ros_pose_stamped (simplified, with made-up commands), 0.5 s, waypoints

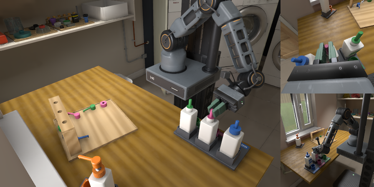R 297 413 183, 90 -18 -40, -20 -98 0, 11. Base. Camera 849 693 647, -51 -66 -55, -77 64 -5
pose: {position: {x: 0.2967, y: 0.4127, z: 0.1826}, orientation: {x: 0.834, y: -0.081, z: 0.544, w: 0.055}}
gripper: {position: 0.0113}
base: {forward: 0.0000, left: 0.0000, turn_left: 0.000}

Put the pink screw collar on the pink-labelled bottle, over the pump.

pose: {position: {x: 0.2965, y: 0.4121, z: 0.1994}, orientation: {x: 0.834, y: -0.081, z: 0.543, w: 0.054}}
gripper: {position: 0.0206}
